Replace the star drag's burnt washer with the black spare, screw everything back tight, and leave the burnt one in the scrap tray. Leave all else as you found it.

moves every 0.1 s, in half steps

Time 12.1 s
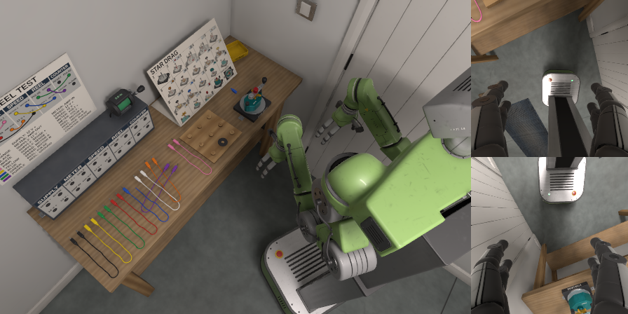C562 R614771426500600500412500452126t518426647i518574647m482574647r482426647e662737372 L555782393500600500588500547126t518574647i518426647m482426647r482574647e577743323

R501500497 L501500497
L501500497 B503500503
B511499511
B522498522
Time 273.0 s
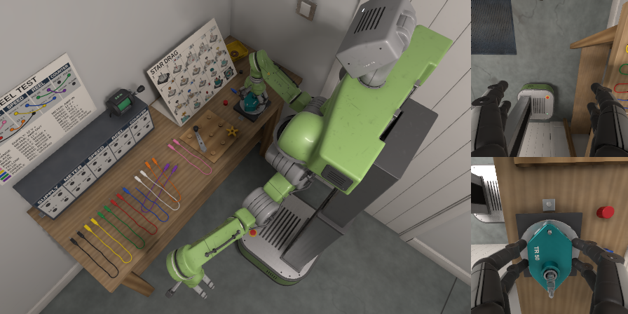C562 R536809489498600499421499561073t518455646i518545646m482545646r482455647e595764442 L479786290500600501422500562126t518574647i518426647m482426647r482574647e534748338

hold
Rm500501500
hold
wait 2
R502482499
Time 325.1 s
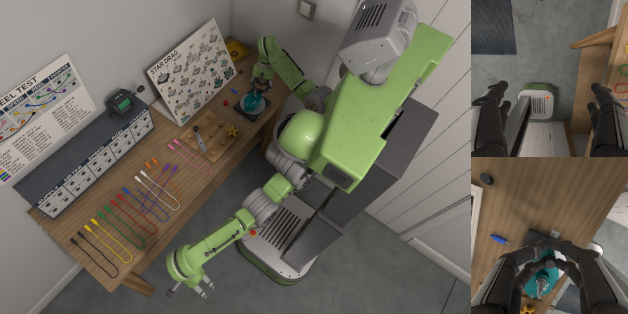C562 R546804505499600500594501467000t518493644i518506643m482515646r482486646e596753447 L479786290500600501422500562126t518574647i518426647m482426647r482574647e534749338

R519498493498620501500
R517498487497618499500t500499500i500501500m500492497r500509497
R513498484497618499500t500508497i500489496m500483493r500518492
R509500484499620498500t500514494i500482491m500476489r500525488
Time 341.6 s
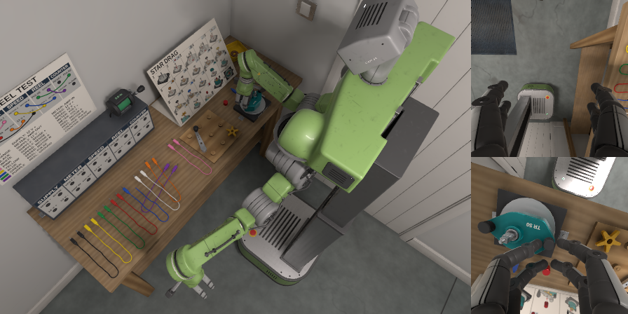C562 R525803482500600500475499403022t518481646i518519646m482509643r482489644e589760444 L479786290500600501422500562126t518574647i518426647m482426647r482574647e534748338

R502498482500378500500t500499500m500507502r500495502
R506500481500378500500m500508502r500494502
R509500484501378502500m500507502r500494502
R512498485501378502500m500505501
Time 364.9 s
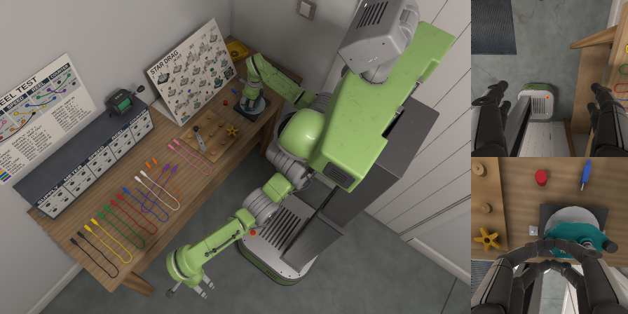C562 R533804479500600500561500579012t518486646i518514646m482506643r482495643e598752438 L479786290500600501422500562126t518574647i518426647m482426647r482574647e534748338

R488498490500618500500
R485498493498620501500
R484498497498622501500
R485498499500622500500
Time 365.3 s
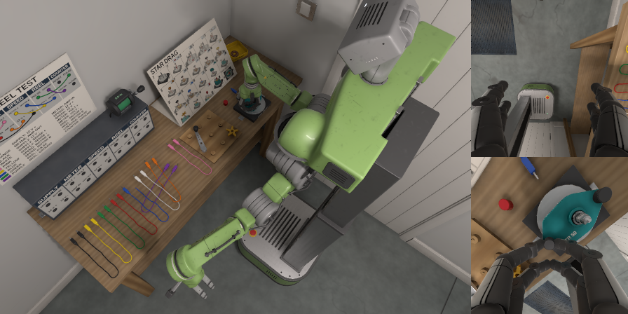C562 R530804477500600499600500505011t518486646i518514646m482506643r482495643e595755439 L479786290500600501422500562126t518574647i518426647m482426647r482574647e534748338

R484498504500622500500
R486498507500622500500
R490498512500622500500
R492498514500622500500
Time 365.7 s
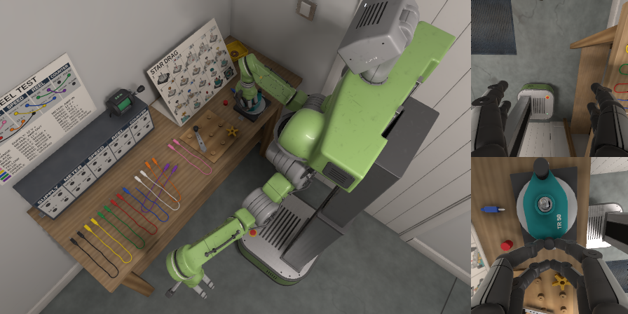C562 R526804478500600500567500426011t518486646i518514646m482506643r482495643e591758441 L479786290500600501422500562126t518574647i518426647m482426647r482574647e534748338

R495498517500622500500
R500498517498622501500
R504498518498622501500
R506498517500622500500
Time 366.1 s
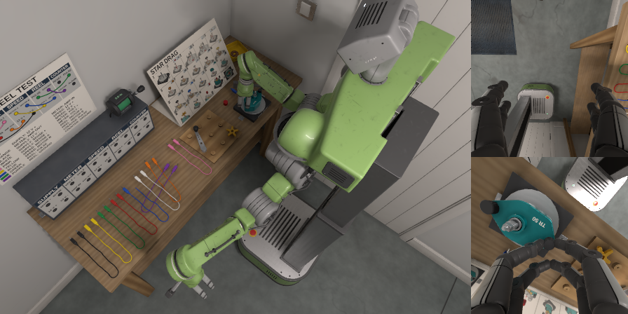C562 R525804482499600499484499401011t518486647i518514646m482506643r482495643e589760443 L479786290500600501422500562126t518574647i518426647m482426647r482574647e534748338

R510498515500620500500
R513498512500614500500t500513494i500481492m500489495r500511495
R512498508500578500500t500505498i500493497m500496498r500504498
R508498504500538500500t500499500i500501500m500501500r500499500
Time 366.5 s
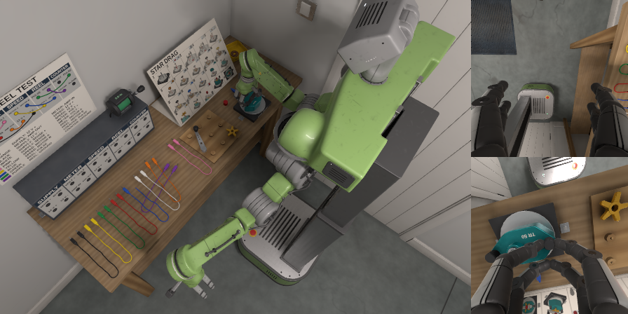C562 R527804485499600500421500439012t518486647i518514647m482506643r482495643e589762444 L479786290500600501422500562126t518574647i518426647m482426647r482574647e534748338

R504500499500508500500t500499500i500501500m500501500r500499500
R501500497499484498500t500498500i500501500m500502500r500498500
R495500493499444498500t500498500i500502500m500502500r500498500
R491500488500406500500t500496500i500504500m500503500r500497500
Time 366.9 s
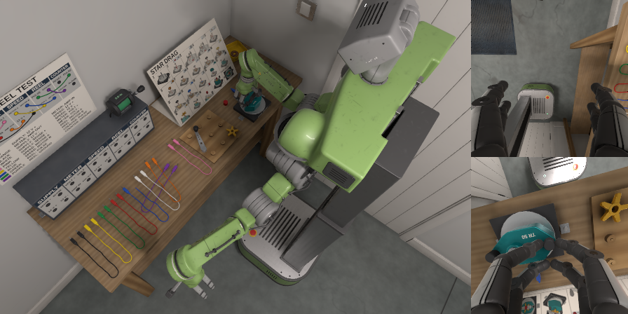C562 R526804485500600500429500430017t518483647i518517647m482509643r482493643e589761444 L479786290500600501422500562126t518574647i518426647m482426647r482574647e534748338

R494498485501386502500m500503500r500497500
R496498484501382502500i500502500
R500500483500384500500m500504501r500495501
R505498483500384500500t500501500m500505502r500494502
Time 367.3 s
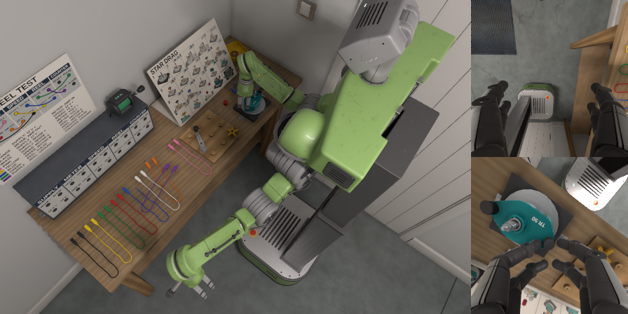C562 R525804481500600500504500400023t518480647i518520647m482512644r482489643e589759443 L479786290500600501422500562126t518574647i518426647m482426647r482574647e534748338

R509498484500382500500m500506503r500493503
R512500485500382500500
R514500486501382502500t501500500m500503501r500496501
R517500489501384502500
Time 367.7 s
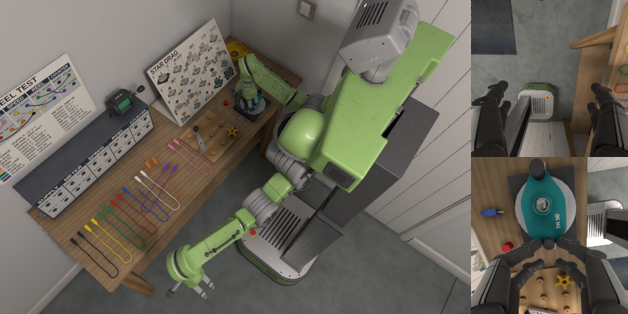C562 R527804478500600500578500438023t518481647i518520647m482517646r482483646e592757440 L479786290500600501422500562126t518574647i518426647m482426647r482574647e534748338

R519498495501384502500m500502500
R522500502502382499500t500503500m500498500r500502500
R520500503500382500500t500505500m500496501r500504501
R518500504500390500500t500505500
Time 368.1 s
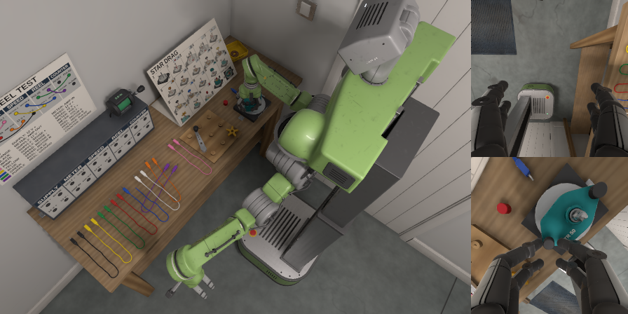C562 R530803477500600500598500519020t519483647i518520647m482517647r482483646e596755439 L479786290500600501422500562126t518574647i518426647m482426647r482574647e534748338

R514500503500424500500t500506500m500495500r500504500
R507500502500464500500t500502499i500497499m500498499r500502499
R504500499500494500500t500506497i500491497m500492497r500507497
R502500499500516500500t500511494i500483493m500485493r500515493
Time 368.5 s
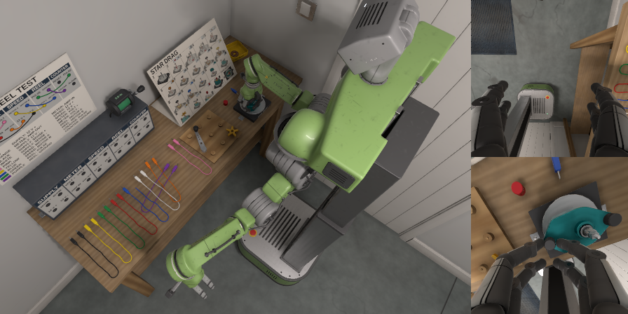C562 R532804477500600500586500551015t519486647i518517646m482512646r482487646e597754438 L479786290500600501422500562126t518574647i518426647m482426647r482574647e534748338

R497498497500552500500t500517492i500477490m500478489r500521490
R490496497500588500500r500517491
R487496499500606500500t499517492
R485496501500608500500i500479491r500515493
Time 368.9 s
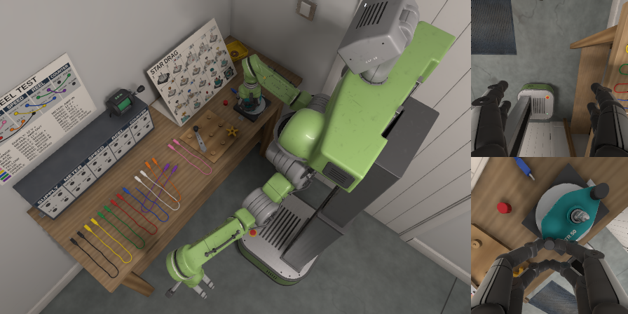C562 R529804477500600499600500499012t519486646i518514645m482505643r482494643e595756439 L479786290500600501422500562126t518574647i518426647m482426647r482574647e534748338

R486496503500608500500
R489496506500610500500
R491496510500610500500
R492498512500610500500
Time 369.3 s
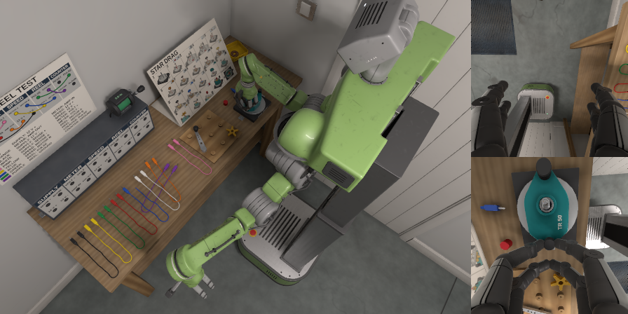C562 R526804478500600499570500428012t518486646i518514645m482505643r482494643e592758441 L479786290500600501422500562126t518574647i518426647m482426647r482574647e534748338

R494496513500608500500
R497496514500608500500
R501498515500610500500
R503498514500602500500
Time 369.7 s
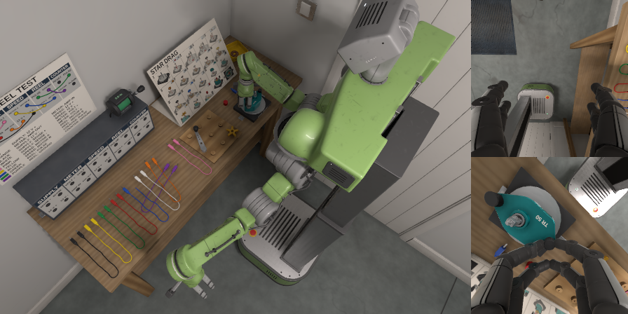C562 R525804482500600499498499400012t517486646i518514646m482505643r482494643e589760443 L479786290500600501422500562126t518574647i518426647m482426647r482574647e534748338

R503498509500564500500
R503496503500526500500
Rt502517492i499479490
Ri498479490
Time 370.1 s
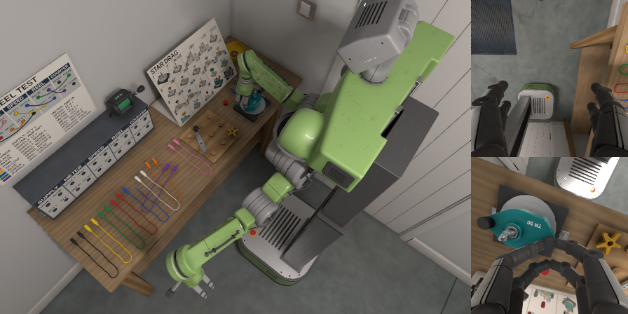C562 R525803483499600500469500405011t517487646i518514646m482505643r482494643e589760444 L479786290500600501422500562126t518574647i518426647m482426647r482574647e534748338

R506498498500508500500i498479490
R510498503500548500500i498479490
R512498508499584498500i498479490
R509498507499566498500i498479490
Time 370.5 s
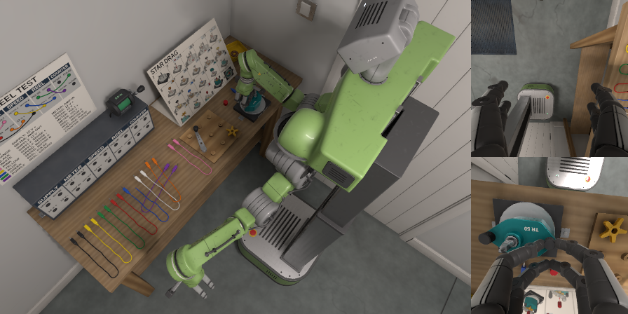C562 R526803484499600500449500414012t518486646i518514646m482505643r482494643e589761444 L479786290500600501422500562126t518574647i518426647m482426647r482574647e534748338

R503498503500528500500i498479490
Ri498479490
Ri498479490
R501498502500506500500i497479490
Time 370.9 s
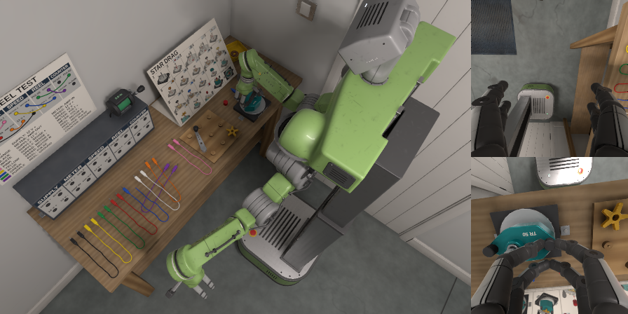C562 R527804484500600500432500427011t518487646i518514646m482505643r482494643e589762444 L479786290500600501422500562126t518574647i518426647m482426647r482574647e534748338

R506498504500546500500i497479490
R511498507498584501500i497479490
R510498505498568501500i497479490
Ri497480490
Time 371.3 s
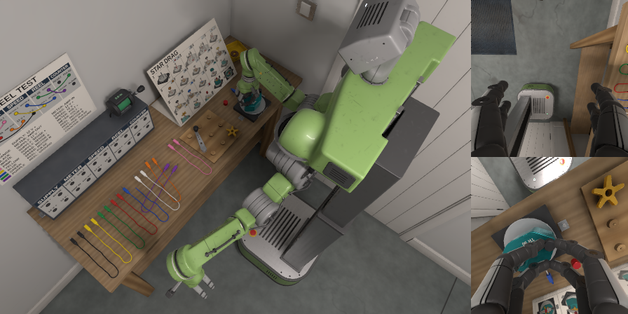C562 R528804485500600499408499460011t519487646i518514645m482505643r482494643e589763444 L479786290500600501422500562126t518574647i518426647m482426647r482574647e534748338

Ri497480490
Ri497480490
Rt500513495i498485494m500488495r500511495
Rt500504498i499495498m500496498r500504498
Rt500499500i500501500m500501500r500499500
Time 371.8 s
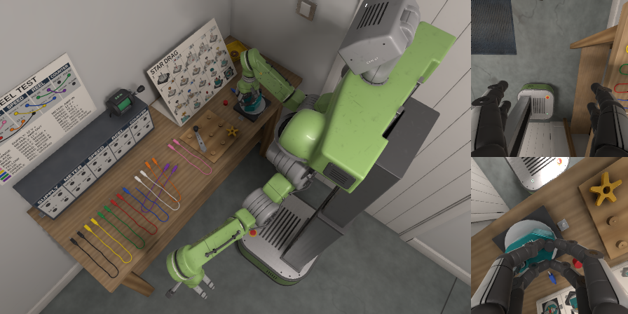C562 R528804485500600499407499462011t519487646i518514645m482506644r482494643e589763444 L479786290500600501422500562126t518574647i518426647m482426647r482574647e534748338

Rt500499500i500501500r500499500
Rt500499500i500502500m500502500r500498500
Rt500499500i500502500m500502500r500498500
R503500501t500496500i500505500m500507501r500493501
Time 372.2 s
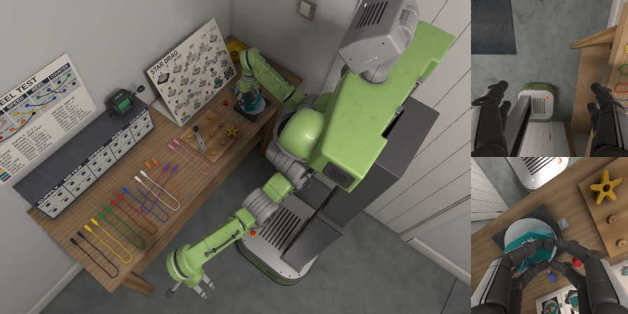C562 R528803486500600499408499462017t519483647i518517646m482508644r482491644e589762445 L479786290500600501422500562126t518574647i518426647m482426647r482574647e534748338

Rt499495500i500505501m500510502r500490502
Rm500510502r500490502
Ri500501501m500507502r500493502
Rm500505501r500496501
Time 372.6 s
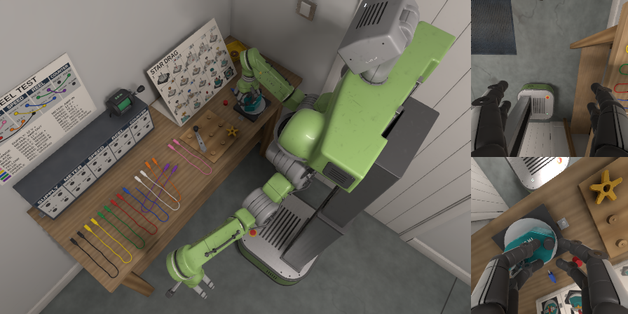C562 R528803486500600499408499462026t518479647i518521647m482519646r482482646e589763444 L479786290500600501422500562126t518574647i518426647m482426647r482574647e534748338

Rr500497501
Rr500497501
Rr500497501
Rr500497501
hold
Rr500497500
R504490500r500497500
R504472500r500496500
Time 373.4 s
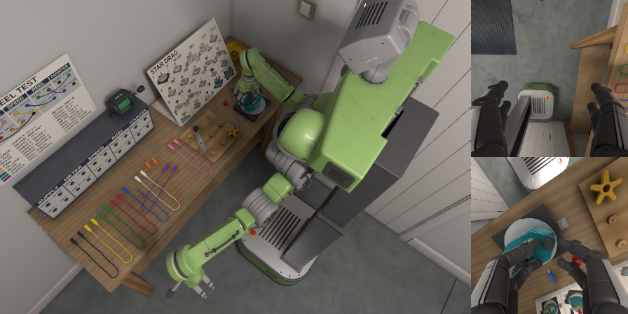C562 R528803485500600499408500462026t518479647i518521647m482521646r482480647e589762445 L479786290500600501422500562126t518574647i518426647m482426647r482574647e534748338

R504452500i500501500m500501500
R502436499r500498500
R495440481r500501500
R482458445500496500500r500502500
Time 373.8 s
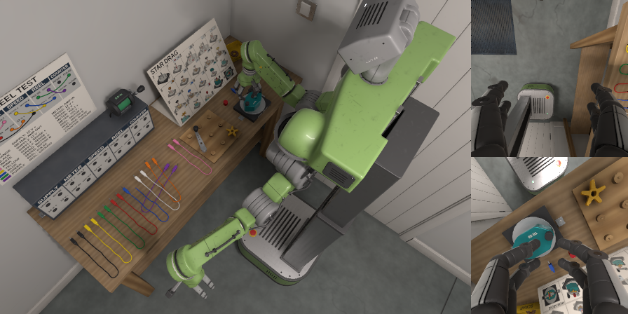C562 R527791484499600500408499462026t518479647i518521647m482521646r482477647e588757445 L479786290500600501422500562126t518574647i518426647m482426647r482574647e534748338

R471486417500490500500
R466514404500486500500
R466534404500484500500
R470542413500486500500
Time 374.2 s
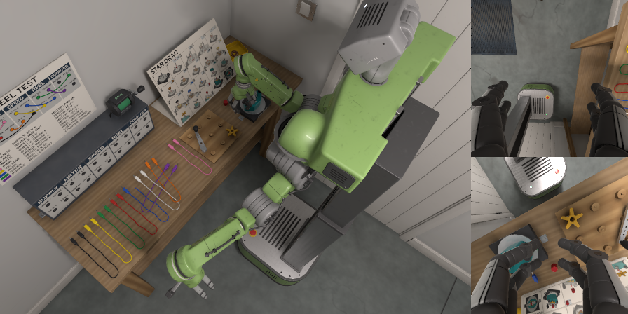C562 R521793465500600501411500453027t518479647i518521647m482522646r482478647e588758439 L479786290500600501421500562126t518574647i518426647m482426647r482574647e534748338

R476544424498488501500
R481544437498490501500
R486546452498492501500
R489544466499494503500
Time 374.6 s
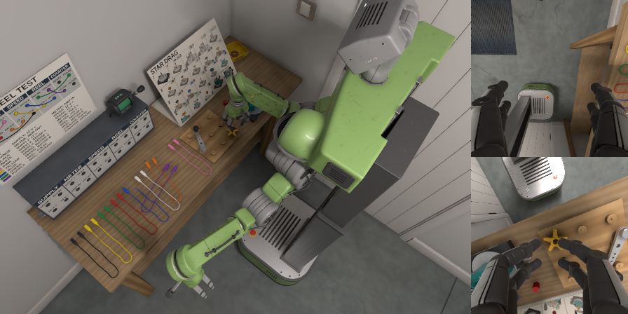C562 R516803451501600500415501447027t518479647i518521647m482522646r482478647e587763435 L479786290500600501422500562126t518574647i518426647m482426647r482574647e534748338

R494540479499496503500
R498534490
R503526497498498501500
hold
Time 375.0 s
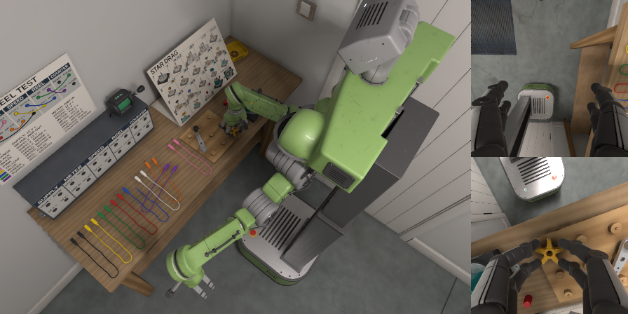C562 R514810448500600500416500445027t518479647i518521647m482522646r482478647e588765434 L479786290500600501422500562126t518574647i518426647m482426647r482574647e534748338

hold
hold
R503512501501498502500
R503524501
